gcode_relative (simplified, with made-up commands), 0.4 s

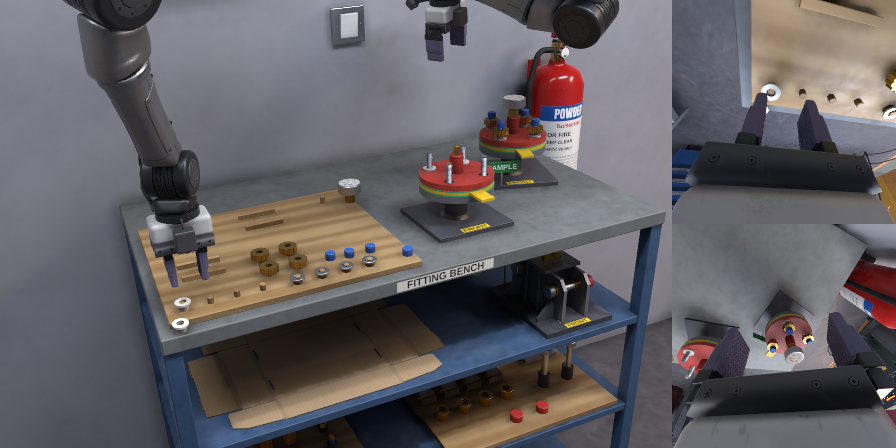R 417 -242 291, 10 -13 -99, 43 -89 16, 94. L 75 496 75, 0 0 -100, -7 -100 0, 39. Base. Camera -942 685 609, 83 -37 -42, -44 -90 -6

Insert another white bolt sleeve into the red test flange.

T2 G91 G1 X-3.0 Y14.9 Z-24.2
